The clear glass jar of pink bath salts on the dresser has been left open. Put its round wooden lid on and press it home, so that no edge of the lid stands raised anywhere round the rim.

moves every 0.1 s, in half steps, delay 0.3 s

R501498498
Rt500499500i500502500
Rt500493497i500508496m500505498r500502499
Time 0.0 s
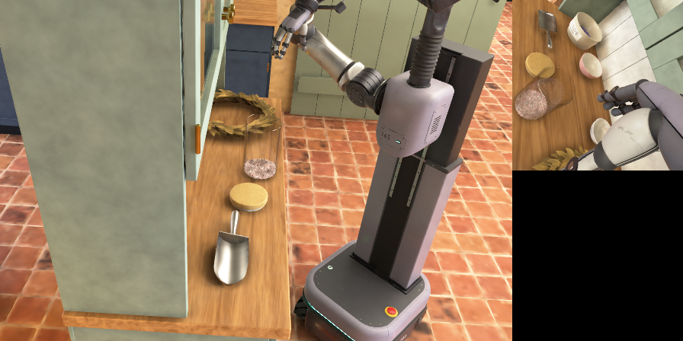C535 R533623570500600500428500431080t513490603i518589604m503590605r489590602e546632640

Rt500486493i500515492m500511494r500508496
R502500499t499483489i500519487m500517488r500514492
Rt500485488i500515489m500513490r500515490
Rt499492492i500509491m500509493
Rt501496496m500506495r500506495
Rt500498498r500505495
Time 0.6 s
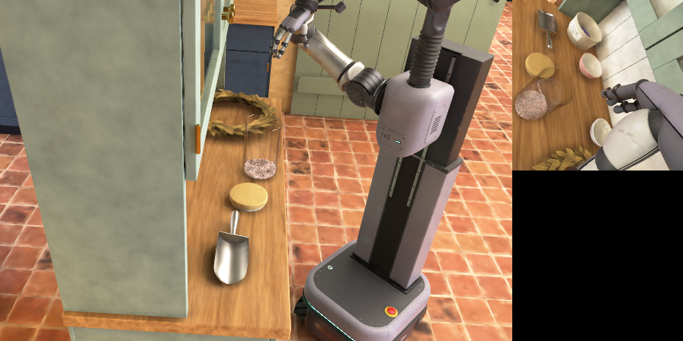C535 R533623570500600500428500431080t512478598i518601599m503599600r489597599e546632640

Rt501500500i500499501m500501500r500502498
R498506486500504500500t500504504i500496504m500496504r500497502
R492516469500512500500
R484530446500520500500t500504503i500496503m500496503
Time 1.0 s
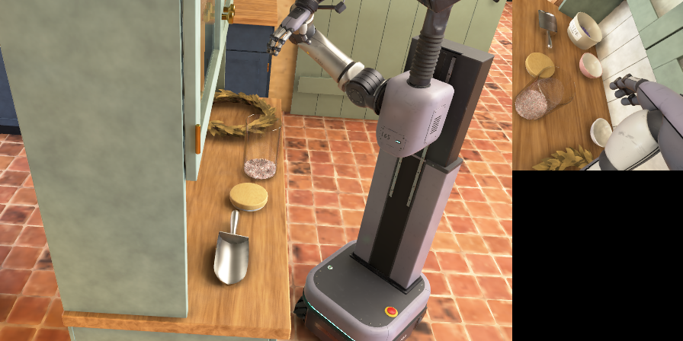C535 R533624570500600500428500431080t513469590i518609590m503610591r489608590e546633640

R477540430500528500500t500504503i500496502m500498501
R473550414500536500500t500501500i500499500
R468556405500540500500t500502501i500496502m500498501
R466562397501542502500t500509505i500493504m500495502
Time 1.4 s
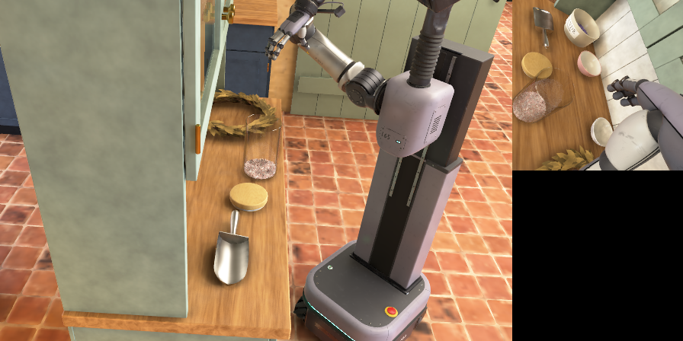C535 R532626566500600500424500435080t513473593i518606594m503606595r489606592e546631638

R466562395501542502500t500500499i500501500m500499500e487466419
R466564395501544502500t500498499m500501500
R466564395498544501500m500503499
R466564395498544501500
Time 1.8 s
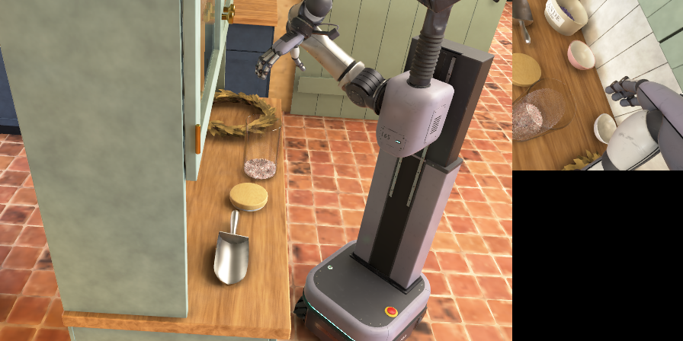C535 R526635551500600500411501453080t513476595i518601596m503603596r489605592e544626629

R466562395498544501500
R466562395499544502500e500494376
R466564395499544502500
R467570399501542502500
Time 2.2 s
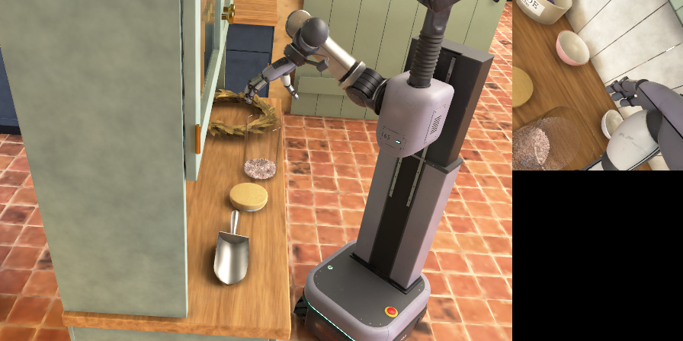C535 R520646534501600501403501478080t513475595i518604595m503605596r489605592e542620613

R469578407500542500500
R475588420498542501500
R481600435498544501500e508552398
R486604456499542502500e505556418
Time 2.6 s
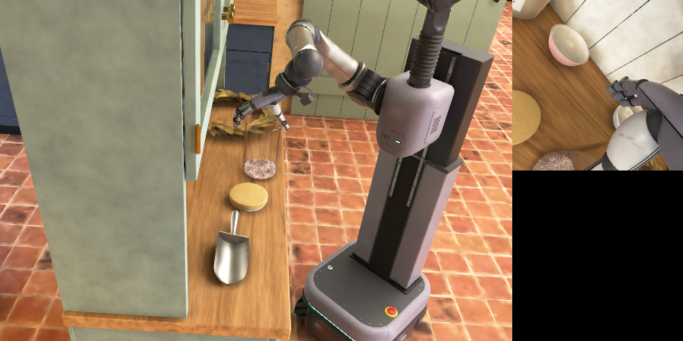C535 R513657516500600501400500504080t513474594i518604595m503605596r489605592e543620591

R493600473501538502500e502554439
R499584488501530502500e499544459
R501566496500524500500
R502544499498516501500
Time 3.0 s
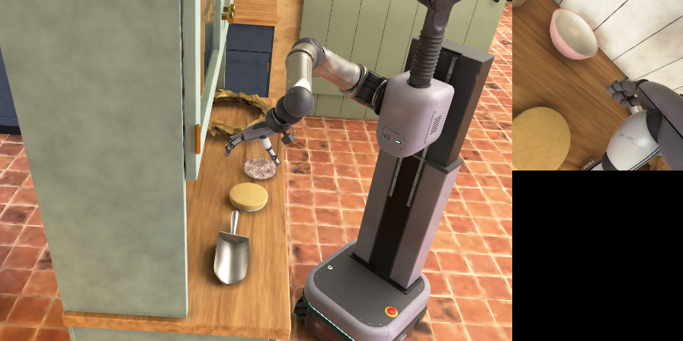C535 R509674504501600500404501529080t513474594i518604595m503605596r489605592e544628573

hold
hold
hold
hold
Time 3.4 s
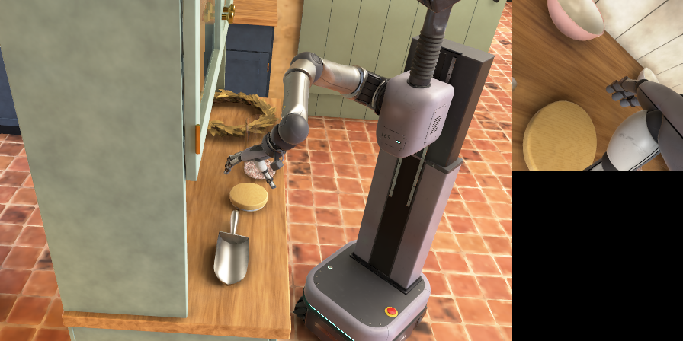C535 R508686502500600500410500543080t513474594i518604595m503605596r489605592e544634567

R502498501
R502500501
R504512501
R506524500
R506540500
R504548501
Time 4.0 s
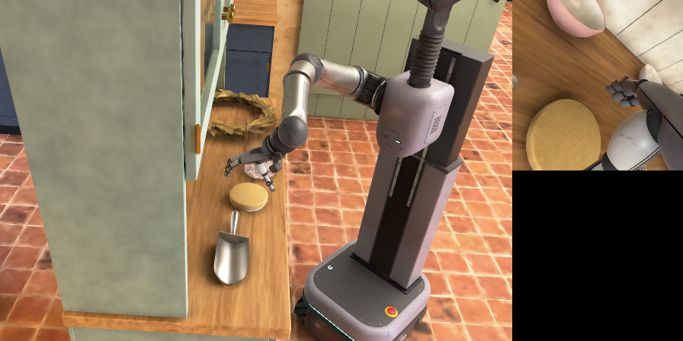C535 R509687502500600500410500544080t513474594i518604595m503605596r489605592e544634567

R502548501502500499500
R502540501
R502530501
R502522501
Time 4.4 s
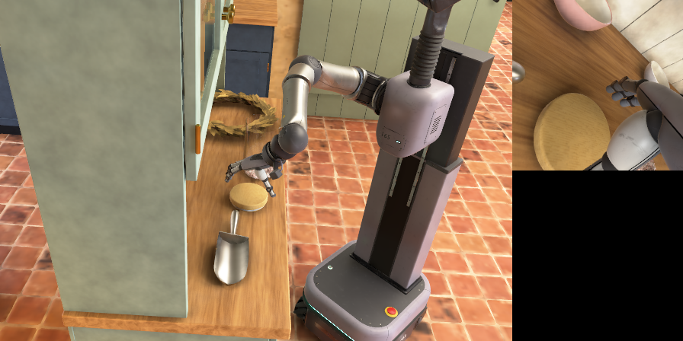C535 R509693503500600500410500545080t513474594i518604595m503605596r489605592e544636566

hold
hold
hold
hold
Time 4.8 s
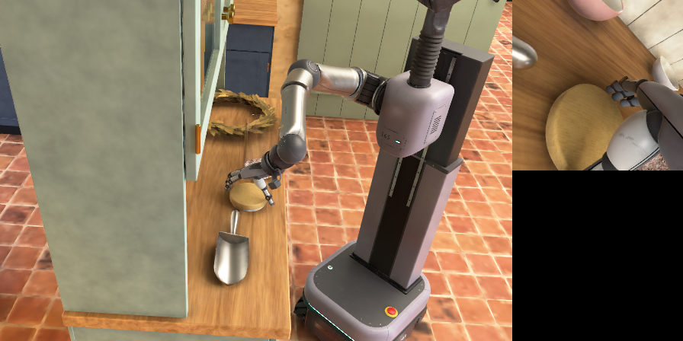C535 R509700503500600500410500544080t513474594i518604595m503605596r489605592e543639565

hold
hold
R504496499
hold
hold
R504496501
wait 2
Ri500499501m500499501
Rt500505504i500494504m500495504r500496503
hold
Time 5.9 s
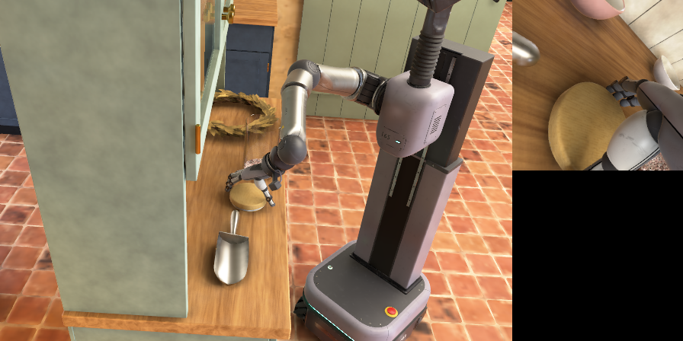C535 R509700503500600500410500544080t513474594i518604595m503605596r489605592e543639565

Ri500494504m500494504r500496503
Ri500495503m500494503r500496503
Rt500501500i500501500m500494503r500496503
Rt500502500i500501499m500495503r500495503
Rt500504502m500495503r500495503
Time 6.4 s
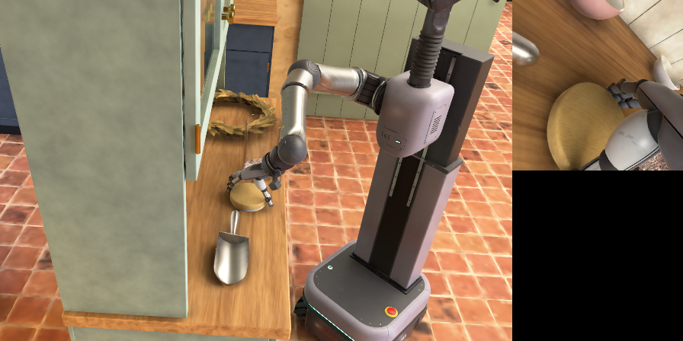C535 R509700503500600500410500544080t513479598i518599598m503600600r489602595e543639565

Rm500495503r500495503
Rt500503502m500495502r500496503
Rt500503501i500497501m500498500r500496502
R502500499t500514504i500491503m500495500
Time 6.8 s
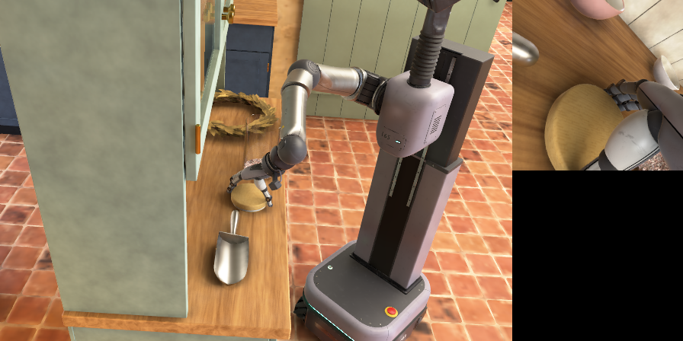C535 R509700503500600500410500544080t513481599i518599598m503594603r490596599e543639565

Rt501525505i500486505m500491501
Rt501526505i500487504m500489501
Rt500525504i499487504m500486502r500497501
Ri499486504r500495501
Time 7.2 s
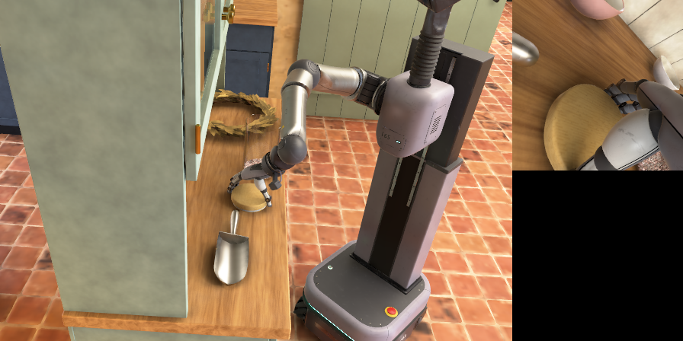C535 R510700503500600500410500544080t513484600i518596599m503593604r490591601e543639565

Rm501485502
hold
Rr501494502
R502496501
R501482502500498500500e496498507
R501464504500496500500t497523503
R503440505501492502500
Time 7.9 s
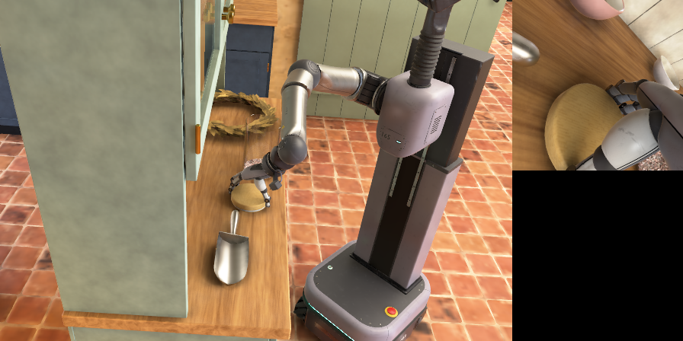C535 R510700503500600500410500544080t514488602i518594600m503593604r489590601e543639565

R506420507501490502500
R506400507500486500500
R505386509500484500500t495522502m501484502e508454529
R505376511500484500500e510454530
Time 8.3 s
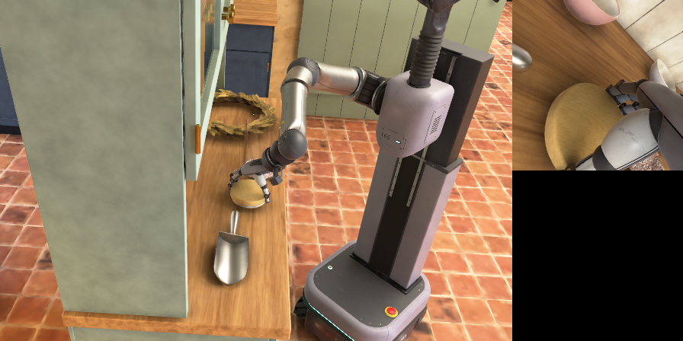C535 R509695503500600501409500542080t515488602i518594600m503593604r489591602e543637567

R506374513500484500500e514454529
R508376521500484500500t494521502i499484505m501482502r502493502e513454534
R511384532500484500500
R514402560500484500500
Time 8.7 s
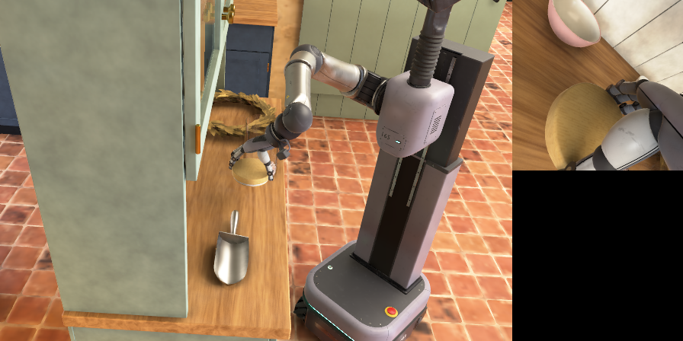C535 R510677504500600501406500534080t514489603i518595600m503594604r489591602e544629572

R519426586500484500500
R524458607500482500500
R526482613500484500500t495520502i499483505r502491502e479494630
R524498605500486500500e480510619
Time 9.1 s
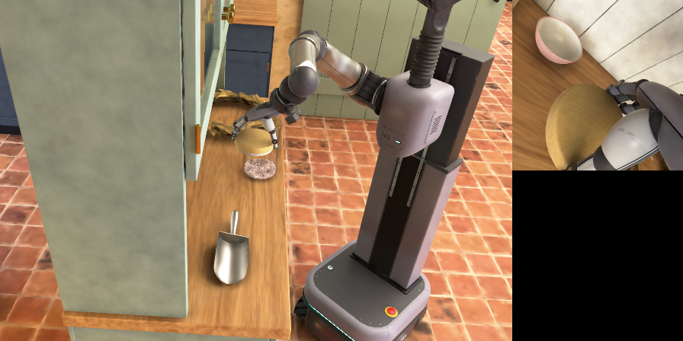C535 R511658510500600500403500525080t513489602i518595600m503594604r489592602e546621579

R520506590500488500500e484518602
R516510568500490500500
R513510548
R509508527502496499500
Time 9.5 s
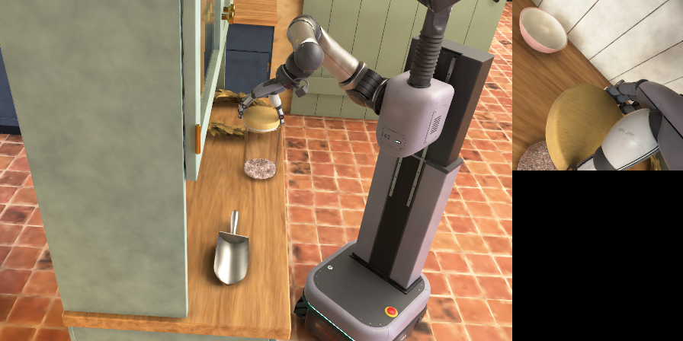C535 R515653528500600500401500516080t512488602i518595600m503594604r490592602e543618600

Rt496519502m501482502
hold
R502498499
hold
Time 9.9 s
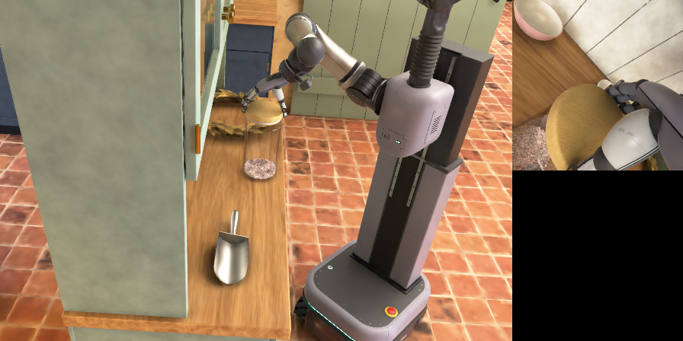C535 R517654538499600499401499511080t512488602i518595600m503594604r490592602e542621611

hold
R502500499
R502506499t497518502i498483504
R504510499
R504512499
R502512499
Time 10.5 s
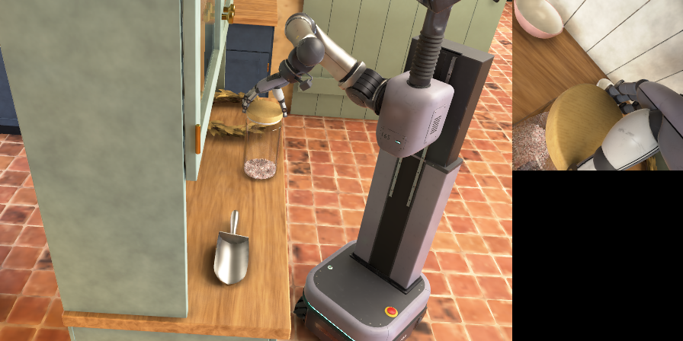C535 R517655538500600500401500511080t512488602i518595600m503594604r490592602e542621611

R502512499
R502512499
R502512499
R502512499t497517502
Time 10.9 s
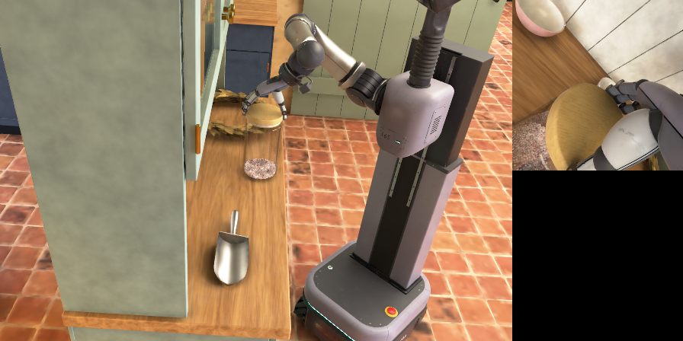C535 R517657538500600500401500511080t512488602i518594600m503594604r490591602e541621611

R502512499
R502512499
R504512499
R504510499
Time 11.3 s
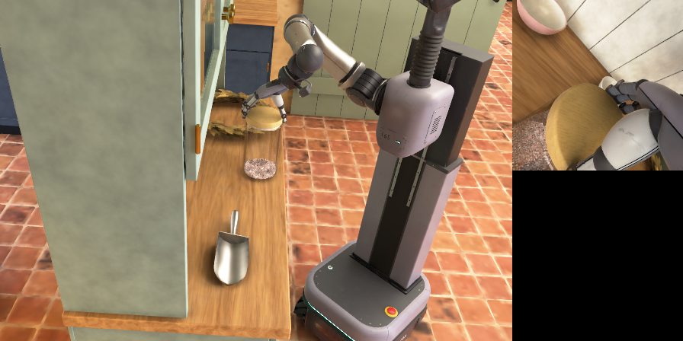C535 R517659538500600500401500511080t513488602i518594600m503594604r490591602e541622612

hold
R502498499
hold
hold
hold
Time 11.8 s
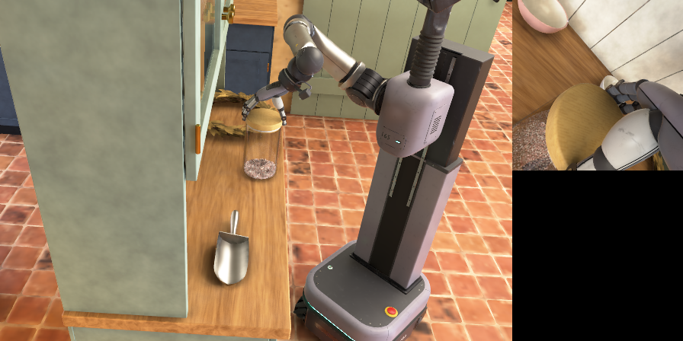C535 R517661538499600500401499511080t513488602i518595600m503594604r490591602e541622612

Rt498517502i497483504m501481502r501491502
hold
hold
R501504498
R501510498
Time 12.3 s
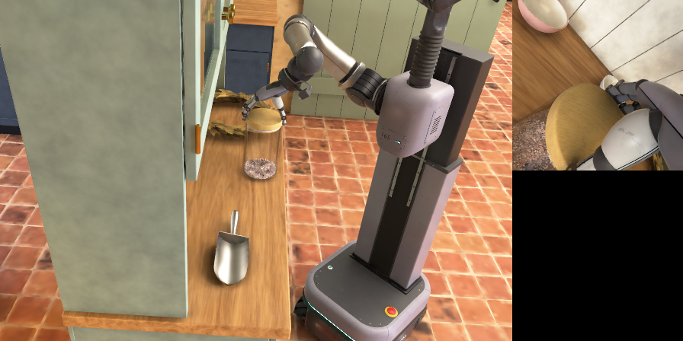C535 R517660538500600500401500511080t513488602i518594600m503594604r489591602e541622612

R502514499
R502518499t495517502i498483505m502481502r502491502
R501522498
R501526498
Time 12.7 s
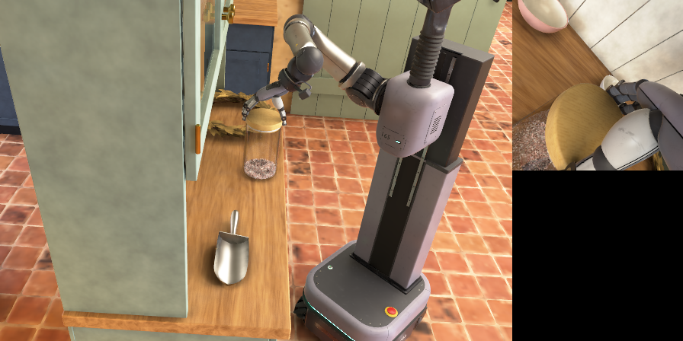C535 R517661538500600500401500511080t514488602i517594600m503594604r489591602e541622612

R501530498t499526503i500486504m500487502r501496501
R499500498
hold
hold
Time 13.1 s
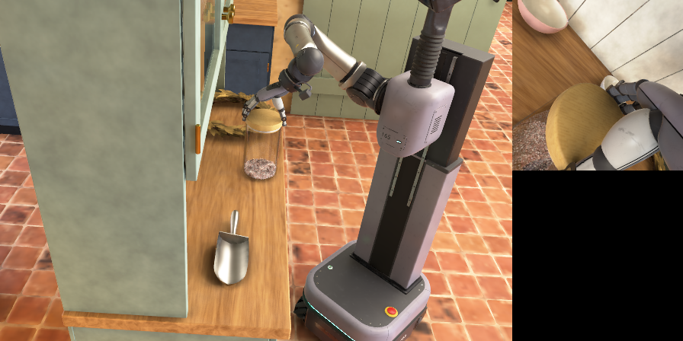C535 R517661538499600499401499511080t514488602i517595600m503594604r489591602e541622612

hold
hold
hold
R502502499t499516503i499491504m501491502r500497501
Rt500504501i500498501m500498501r500499500
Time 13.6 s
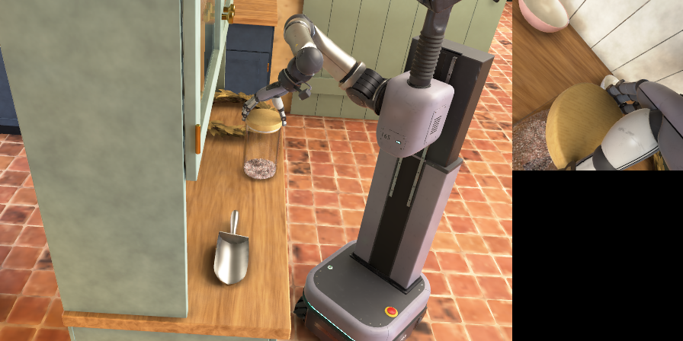C535 R517661538500600500401500511080t515489603i518596600m503595604r489592601e541622612

Rt500499499i500501499m500501499r500501499
Rt500497498i500501498m500502498r500502499
Rt500496498i500503498m500503497r500504498
Rt498495498i500505497m500506496r500507496
Rt499491495i500508495m500507495r501507495
Rt502492495i500504497r501507495
Rt501494496i499500500m501502498
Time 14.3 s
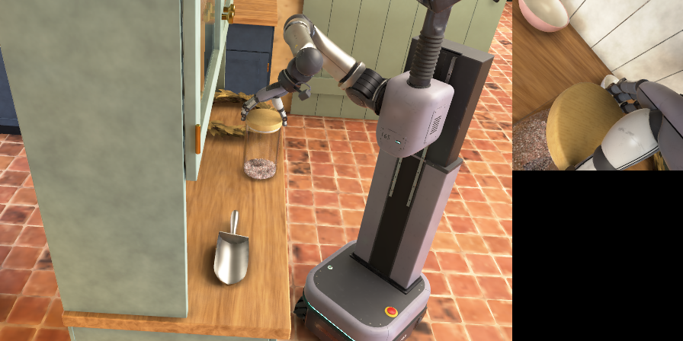C535 R517661538500600500401500511080t515486601i518598598m503597602r489594600e541622612

Rt498497498
R502494499t497499499
R502484499
R502470499
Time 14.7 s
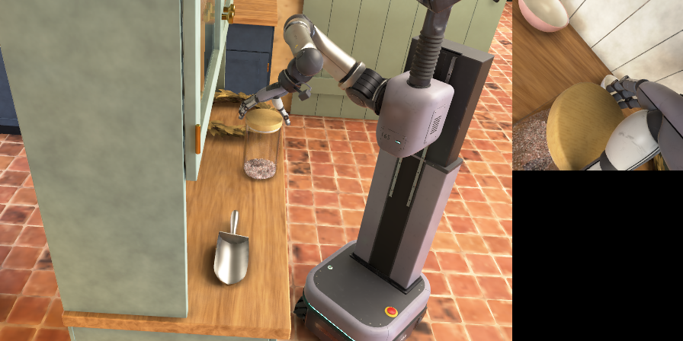C535 R517661538500600500401500511080t516477596i518604594m503604597r489602594e541622612

R504454499
R510440497
R524428498e516478491
R542426495
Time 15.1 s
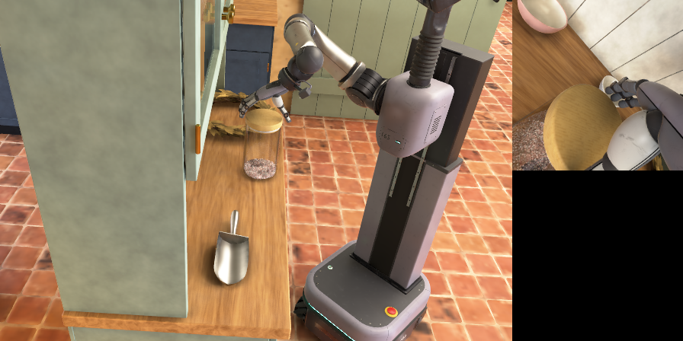C535 R517659538500600500401500511080t512476595i517602596m503603597r489603594e542621612

R561440494
R568456492
R564472493
R552480494
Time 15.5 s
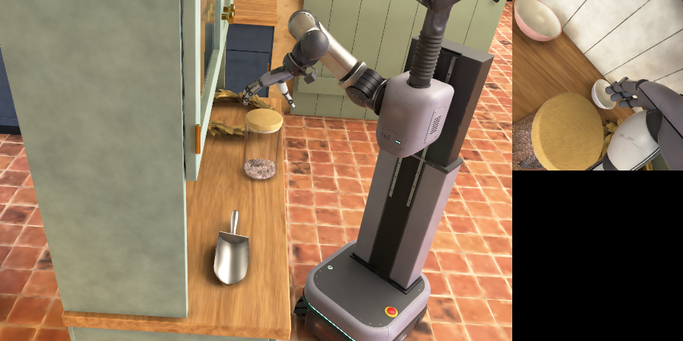C535 R520648538500600500401500511080t512476595i517602596m503603597r490603594e544618611

R532488496
hold
R506498498
hold
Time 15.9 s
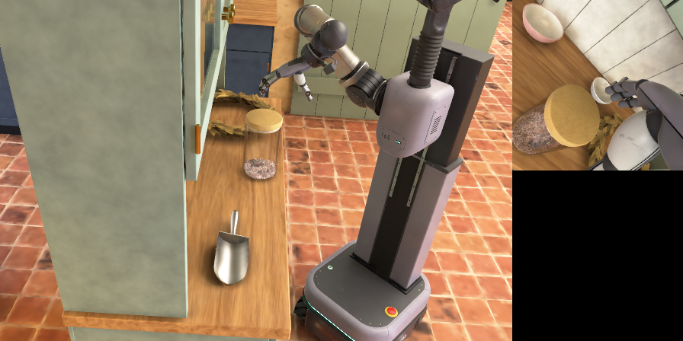C535 R530642537499600500401499511080t512476595i517602596m503603597r490603594e548613609

hold
hold
hold
R501500498
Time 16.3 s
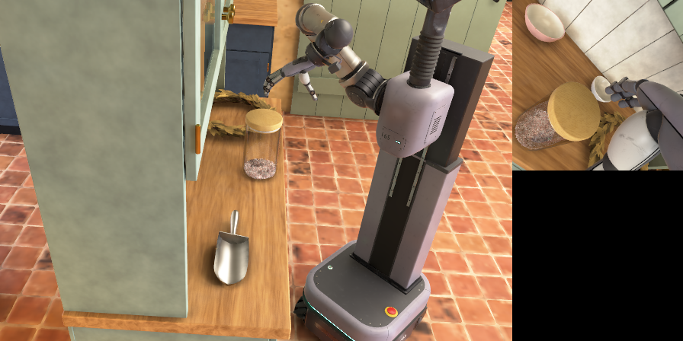C535 R532642537500600500401500511080t512476595i517602596m503603597r490603594e549613609

hold
hold
hold
hold
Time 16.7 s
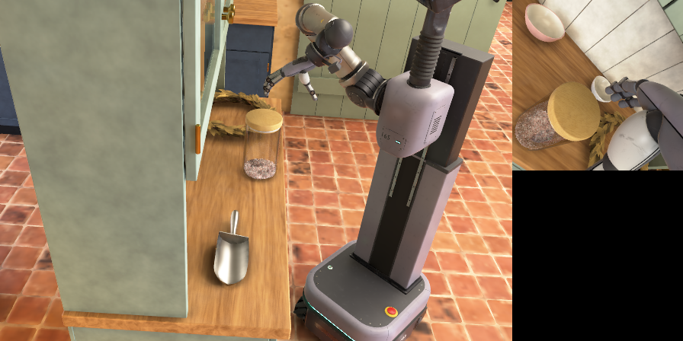C535 R532642537500600500401500511080t512476595i517602596m503603597r490603594e549613609

hold
hold
hold
hold
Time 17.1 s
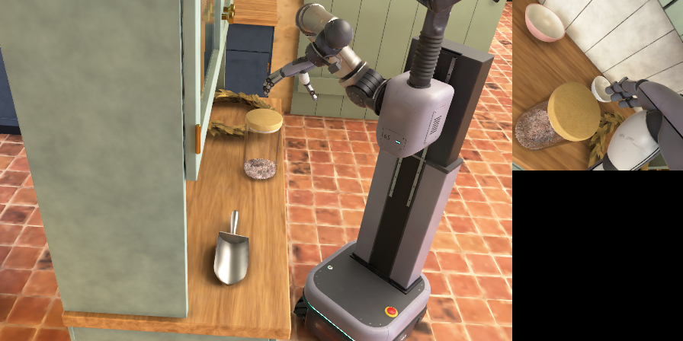C535 R532642537500600500401500511080t512476595i517602596m503603597r490603594e549613609

done
